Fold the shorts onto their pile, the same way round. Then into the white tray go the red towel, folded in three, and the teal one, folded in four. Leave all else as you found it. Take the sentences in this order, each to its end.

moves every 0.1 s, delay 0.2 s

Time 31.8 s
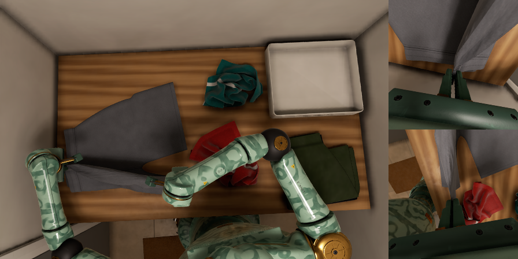C582 R488751238500600500494500600003e552710267 L380781253490599499505500400009e400745184

R496504519500498500500 L500502506
R495506526500498500500 L499503509499498501500
R494508532500497500500 L499504510499498501500
R493508535500497500500 L499505511499497501500
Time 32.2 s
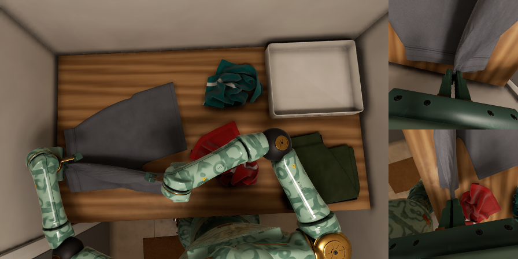C582 R487753244501600500493500600003e554710267 L380782255490599499506500400009e401746188

R492508536500497500500 L498505512499497501500
R493508537500497501500 L498505512499498501500
R493509537501497501500 L499505511499498501500
R493509537501497501500e497505499 L499505511499497501500
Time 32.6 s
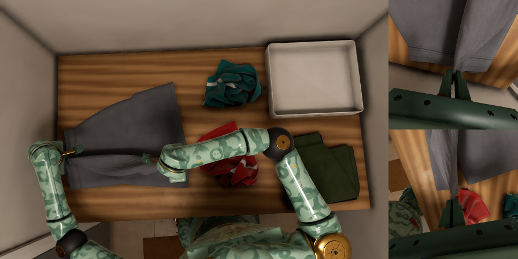C582 R484756258501600499488501599003e554710268 L379784260489599496510498401009e404747194

R492508535500497501500e492505497 L498504511499497501500
R492509536500497500500e490504494 L498505511499498501500
R493508533501497500500 L499504511500498501500
R494507529501497501500 L500504509500498501500
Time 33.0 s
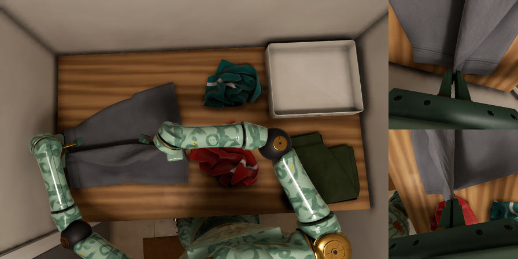C582 R481760272501600499485501599003e553711267 L379786264488599494514496401009e406747199

R495505522 L500503507
R496503516501499500500 L500502505499499501500
R498501507501499500500
L500499500500500500500
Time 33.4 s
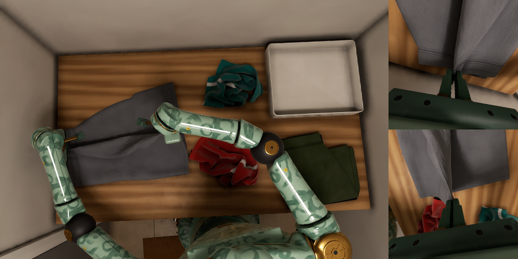C582 R479763285501600499481501598003e548712264 L379788268487599493516495401009e409747204

hold
hold
hold
hold
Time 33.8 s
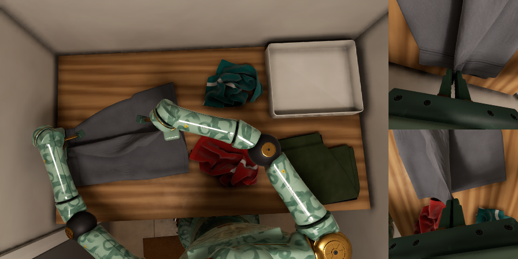C582 R478764287501600500480500598003e546712263 L379788269487599493517495402009e409746205

R501498499 L501498499
R502497499 L502497499
R502497499 L502497498
hold
R501499499
hold
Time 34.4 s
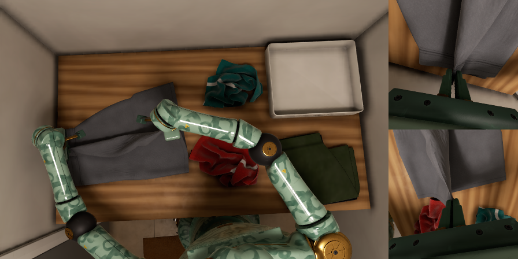C582 R479763286501600500480500598003e547712264 L379788268487599493517495402009e409746205

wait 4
R502500499 L502499501
R505499499 L504499502 B501501502
R508499500500501500500 L507499503500501500500 B502503504
R510499500500502500500 L510499504 B504505506
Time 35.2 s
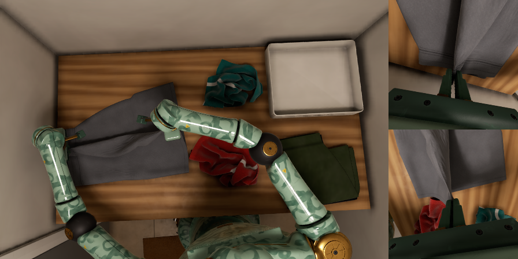C582 R479763286501600500480500598003e547712264 L379788268487599493517495402009e409746205

R513500500500502500500 L513500505500502499500 B505506508
R518500500500502500500 L516500507 B506507510
R521499500500502500500 L519500508500502500500 B506508512
R523499500499503500500 L521499509500503500500 B507509513
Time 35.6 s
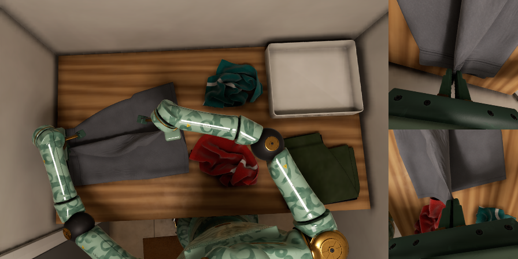C582 R479763286500600500480500598003e549712270 L379788269488599493517495402009e406747204

R525499500499503500500 L523499510500503500500 B508511514
R527500500500503500500 L525500511500503500500 B509512515
R528500500500503499500 L527500512500503500500e507506508 B509512516
R530499499500503499500 L528499512500504500500e508506509 B510512517
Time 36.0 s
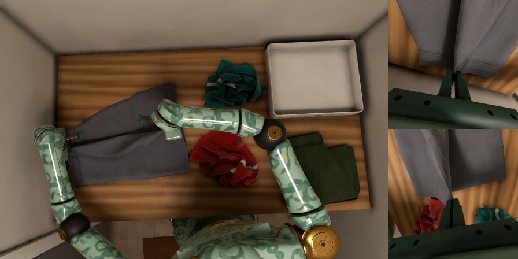C582 R479763286500600500481500598003e551712275 L380787269487599493517495402009e403748203

R532499499500504500500 L530499513500504500500 B510513518
R532499500500504500500e532505508 L529499513500504500500 B510513519
R532500500499504500500 L529500513500503499500 B510513519
R531499500499503499500 L529500512500503499500 B510513518
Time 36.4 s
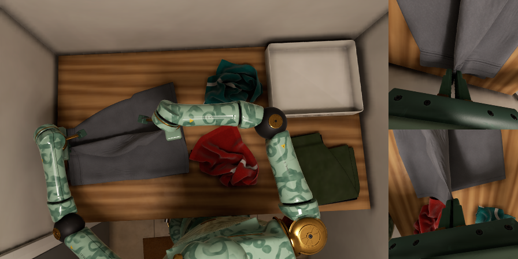C582 R480763287500600501481499598003e552714285 L380787269487599493516495401009e396750203

R531500500500503499500 L530500512500504500500 B510513517
R530499500500504500500 L528499512500504500500 B510513517
R530499498500504500500 L528498511500503500500 B511514516
R529498495500503500500 L527497507501503500500e509503512 B510514514
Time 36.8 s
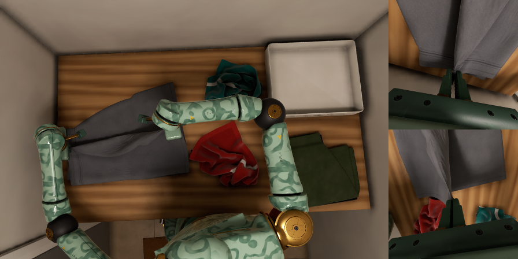C582 R479763287500600500480500598003e552715291 L380788269487599492517495402009e391750202

R528496492501502500500 L525496503501503500500 B509512514
R528496491501502500500 L525495501501503500500 B507510513
R524498493500502500500 L523494502501502500500 B506508512
R520500496500502500500 L520496502501502500500 B505507511
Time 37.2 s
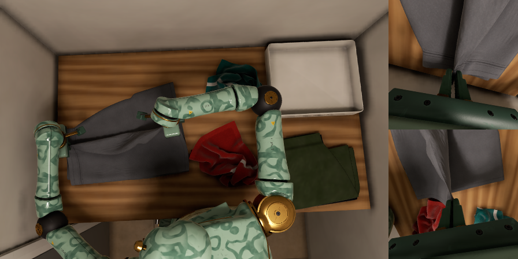C582 R478763288500600500481500598003e552715294 L378789271487599492516494402009e385751200

R516500497500502499500 L517496502 B505505510
R512500497 L513496502501501500500 B504504507
R509500498500501500500 L510495502 B503503505
R506500498 L506496500 B501502503
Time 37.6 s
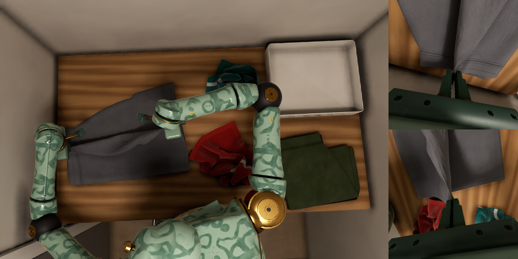C582 R479763287500600500481500598003e552715296 L379788269487599492516494402009e381750198

hold
hold
hold
L501498499
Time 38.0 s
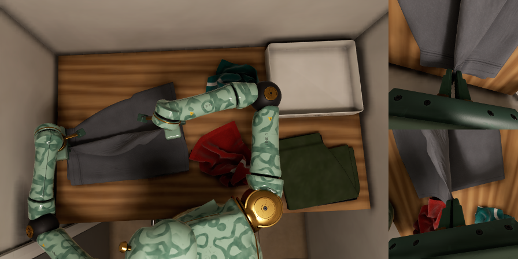C582 R479763287500600500480500598003e552715297 L379787269488599493517495402009e380749198

hold
hold
R502501499
hold
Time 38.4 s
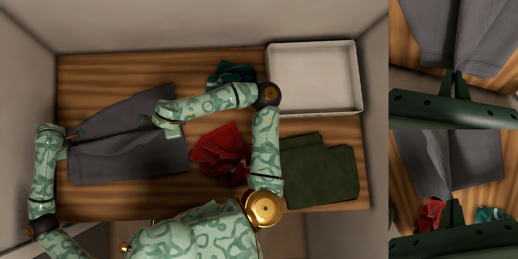C582 R479763287500600500480500598003e552715297 L379787269488599492517495402009e380749198

hold
hold
R500500497
hold
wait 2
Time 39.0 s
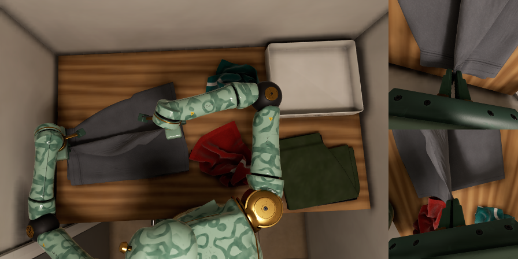C582 R479763287500600500480500598003e552715297 L379787269488599492517495402009e380749198

R501500499
R500502502 Le510500515
R499505506499500500500 L501498499500500500500
R498508511497500500500 L501499501499500500500e510496519
R497511516496500499500 L501500502498500500500e511496521
R496514520495500499500 L500500502498500500500e513496522
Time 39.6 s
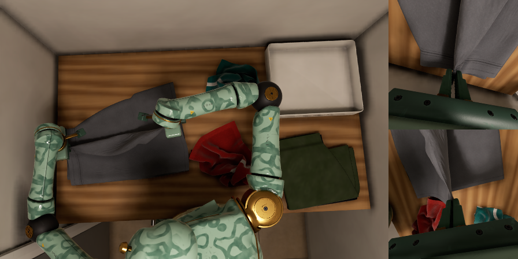C582 R479764289500600500480500598003e552715297 L379787270488599492517494402009e380748199

R496515521495500500500 L500501502497500499500e514496523
R496516521495501500500 L500501502497500499500e515496524
R496517521495501499500 L500502502498500500500e515497523
R496518521495500499500 L500502502498499500500
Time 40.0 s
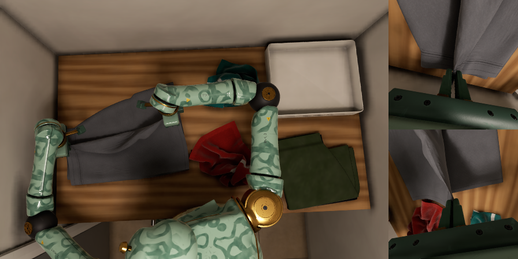C582 R477770299502600492481509598003e551719297 L379789271489598487516489402009e380745203

R496519519495500500500 L500503501497499500500
R496519518495500500500 L501503501497500500500
R496520518495500499500 L500502501497500500500
R497521517495500499500 L501503500497500499500
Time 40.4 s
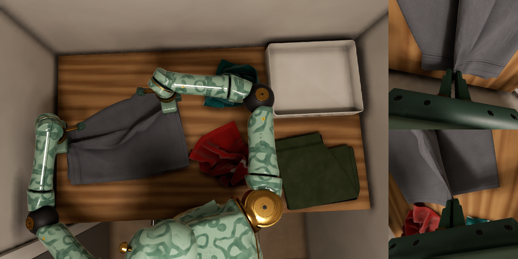C582 R476777307503599485481516597003e548721297 L378791273489598483517484403009e382744205

R497521515494500499500 L501504499497500499500
R497523514494500499500 L502505499496500499500
R496523510494499500500 L502505498496500500500
R496522506495497500500 L503505497496499500500
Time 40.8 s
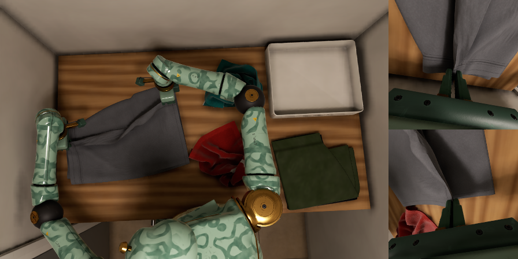C582 R474785315505597476482525595003e541724297 L377793275490597477516479404009e385744209

R497519502496497499500 L504504496497500499500
R497515496496496500500 L504502495498500499500
R497510492497496500500 L505500494499500500500
R498505488
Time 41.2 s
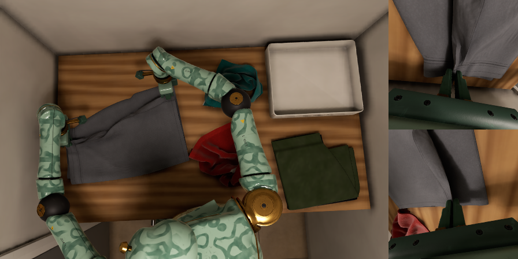C582 R472794321507594468481533593003e531728295 L377796276491595471516472405009e390744215

L506496494500500500500
hold
hold
hold
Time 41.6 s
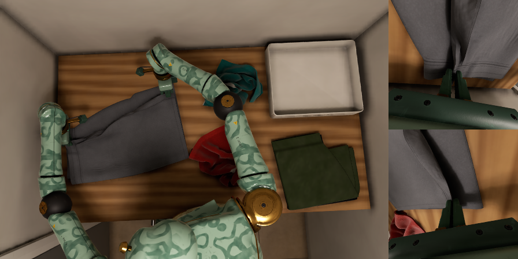C582 R472797324507594466482535592003e526729293 L377797276491595469516470406009e392744216

hold
R498500480 L507496493
R499500479 L508496493
hold
L507496493
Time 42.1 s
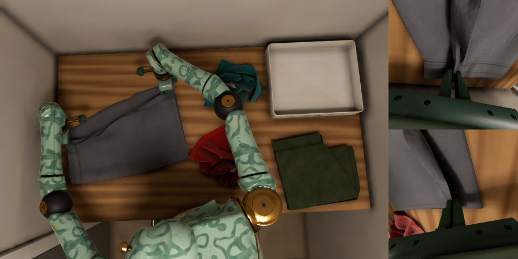C582 R472797324507594466483535592003e527730294 L377797276491595469516470406009e392744216

hold
R498500481
hold
R498500482
R497500484500494501500 L506496495502501500500
R496500486 L506496497
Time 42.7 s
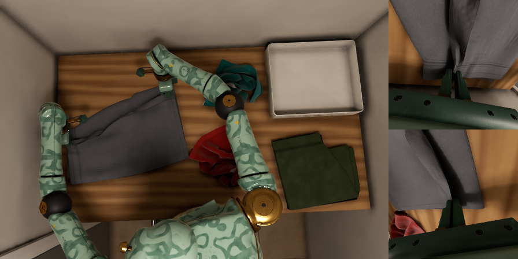C582 R472797323507594466483535592003e527730294 L377797276491595469516470406009e392744216

R496500489501494501500 L505496499503500500500
R496500491502494501500 L506496500503500500500
R496500492502494501500 L505496499503501500500
R497499489502495501500 L506496499503501500500
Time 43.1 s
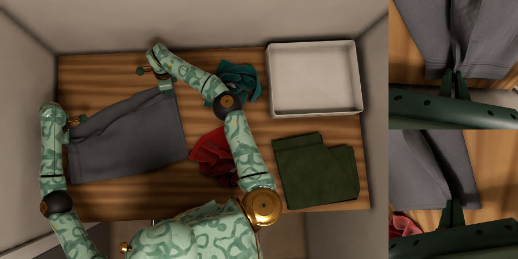C582 R471798325507594467482533593003e525729293 L377797277491595470516472405009e392744216

R498498485 L506496498503501500500
R500499482 L507495497
L507495496502501500500
hold
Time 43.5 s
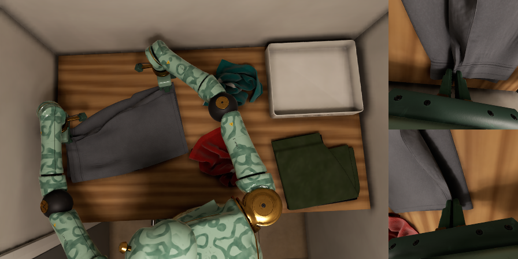C582 R471797330506595471482530594003e522729292 L376798279491596473516475405009e392743217

hold
hold
hold
R492500470500489501521 L508495496502501500515
R491498470502489502540 L508494497504501501538
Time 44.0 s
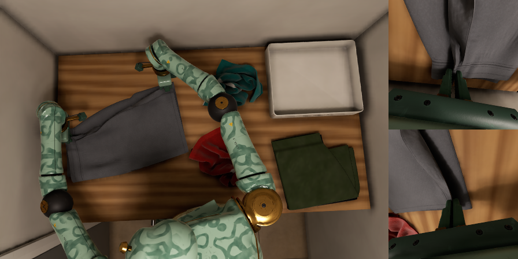C582 R471798330506595471482530594003e522729292 L376797280490596474516475404009e392743217

R501497486504497501530 L508494497505501501500
R504497492503499501527 L507494497504501500523
R500498489502497502500 L507494499504501500500
R496499484502494502500 L506495499504501500500
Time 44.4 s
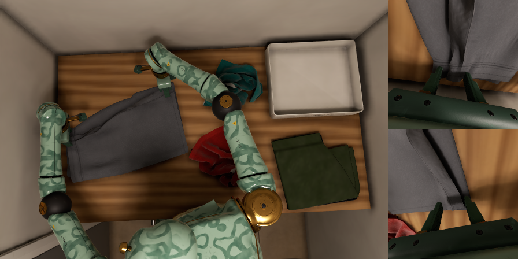C582 R471797330505597476482525595070e526728293 L376797280490597477516479403070e391744215

R496499482
L507495496502501500500
hold
hold
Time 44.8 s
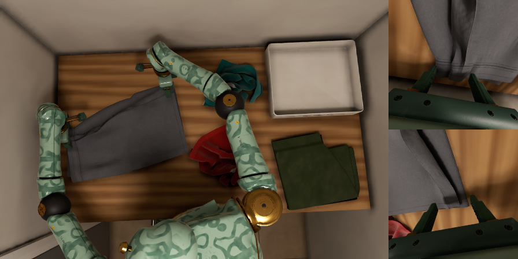C582 R471796331504597478481522596070e527728294 L376796281489597480516482403070e390744214

R496501483502495501500 L505498496503501500500
R496502485505496501496 L504499496506500501497
R496503488509497502500 L503501497509500502500
R495504491512497503497 L502502498511500502496
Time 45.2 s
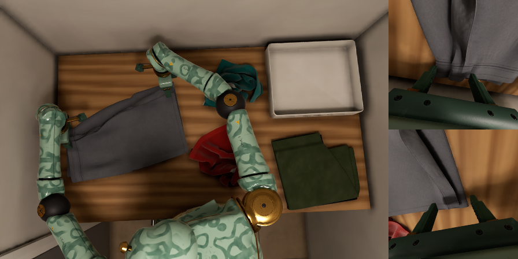C582 R471797331504598480482520596070e528728294 L376797281489598482516484403070e390744214

R496505496515498503500 L502504499513500502500
R497505500517499503497 L501503500515500502497
R498503501517500503500 L500503500515500503500
R498502501516500503500 L499502501515500503500
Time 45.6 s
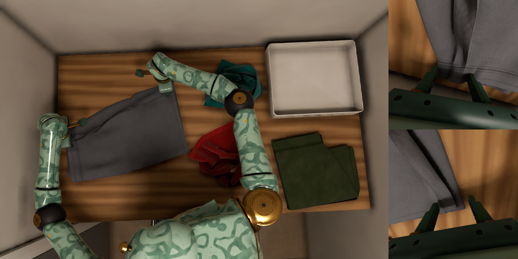C582 R469799333500600503481497598060e536729296 L376799282486599501516504401060e384750204

R499502503511501502500 L499501504510500502500
R499502505506501501500 L499501507505500501500
R499501508503500501500 L500501512503500500500
R500501510 L500501515503500500500
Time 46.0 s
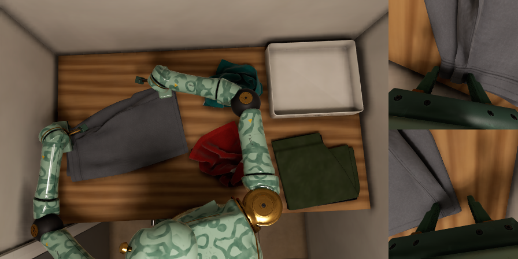C582 R468800335497598519482480596060e540730296 L375799284483597516516519403060e382753198

R500500511501500500500 L500501515
R498500510 L500502515
R497499509500499500500 L500501514
R497499507500499501500 L501500514
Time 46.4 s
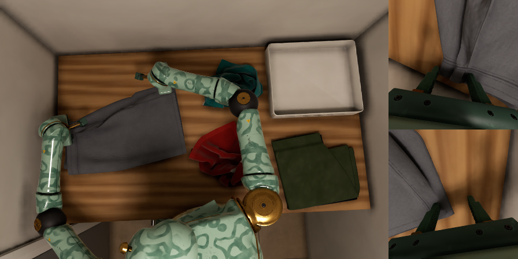C582 R467800339496598521482479596060e538730296 L374799290483597518516521403060e384752202

R496498503500498501500 L503498511
R496495498499498500500 L505495507501501499500
R495487494 L506487503500501499500
R494480490498498500500 L508479501499500499500
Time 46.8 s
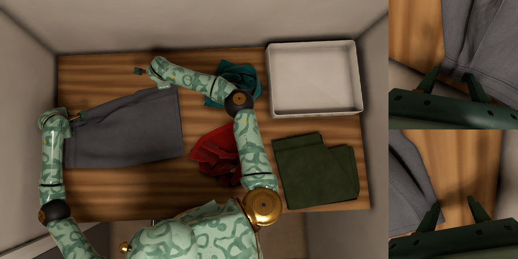C582 R466800344496598520481479596060e535730295 L374799297483597518516520403060e388750209

R494480489498498500500 L509478499499500500500
R494485489 L509482499
R495492490 L508488499
R497497490499497500500
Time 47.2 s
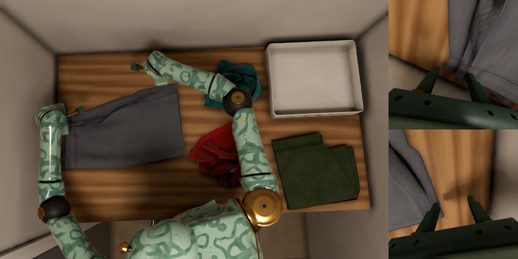C582 R464792344497598518482481597060e533726295 L375792298483597515516518403060e389746212

hold
hold
hold
hold
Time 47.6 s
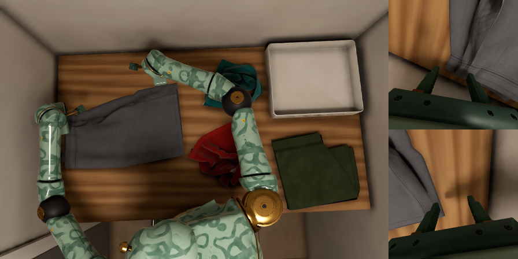C582 R464791343497598517482482597060e532725295 L375791298483597515516518403060e389746213

R498500492 L505497498
hold
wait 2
R494500483499497500496 L510497496499501498497
R490500475498497499488 L515497493498501497489
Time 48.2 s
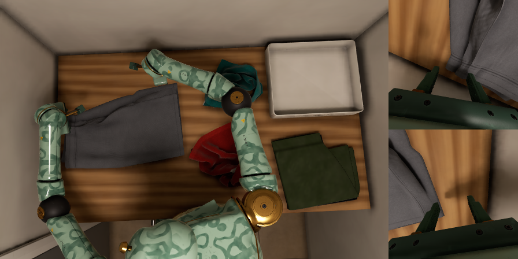C582 R464791344497598517482482597060e532725295 L375791298483597515516518403060e389746213

R486500466496497499500 L522497491497501496500
R483500459494496499480 L525498488496501494492
R482500458493496499500 L526497489496501493500
R484501462493496498492 L523496490496501493492
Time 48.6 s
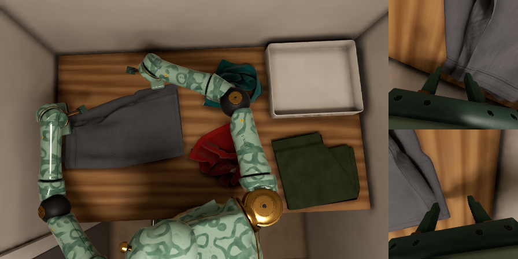C582 R461791338498599515481485597056e531725295 L379792296486598511517514402049e390746213

R488501468493496499500 L520496492495501493500
R491502474493497499500 L517497493495502494500
R493510478495497499500 L515505495498502496500
R494519483 L510514496500501498500
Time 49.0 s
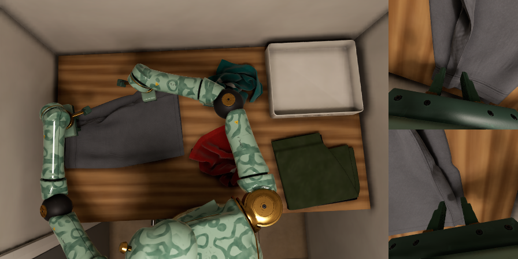C582 R454792324499600505477495597032e526725294 L386792293496600503518504402033e391746214

R496522487 L507517496
R499519492 L506514497501501500500
R501511494 L507507497
R501504494
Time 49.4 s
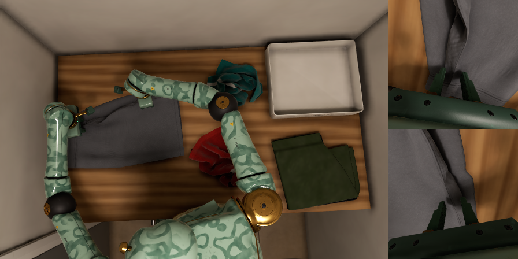C582 R451799319500600501475500597032e522730292 L389799292500600500517500402033e394749215

hold
hold
R501499494500499500488 L505495498502501500490
L505495498502501500490
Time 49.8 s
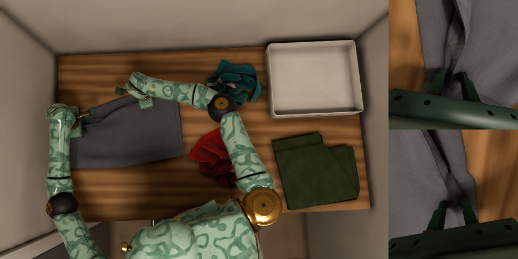C582 R451801319500600501475499597032e522730292 L389801292500600500517500402033e394750215

L506495498501501500490
L506496498501501500497
hold
hold
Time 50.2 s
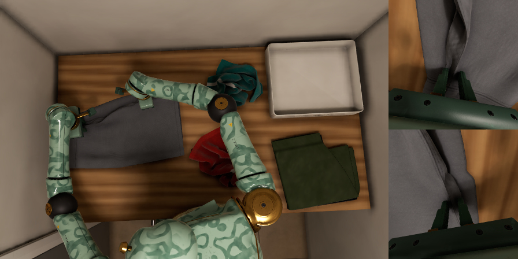C582 R452801319500600501476499597020e522730292 L389800292500600500517500402020e394750215

R500500493500498501490 L506495497501502500490
hold
R501500493 L507495498502501500497
R501499493500499500497
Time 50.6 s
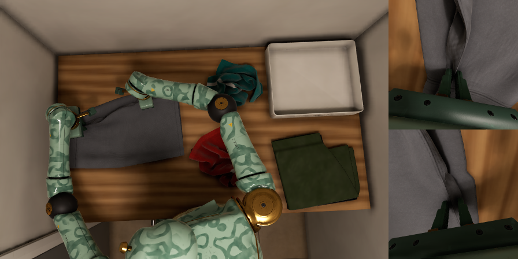C582 R451801319500600501476499597016e522730292 L389801292500600500517500401010e394750215

L506496498501501500506
R501500493500499500505
hold
R501500494 L506495497502501500497
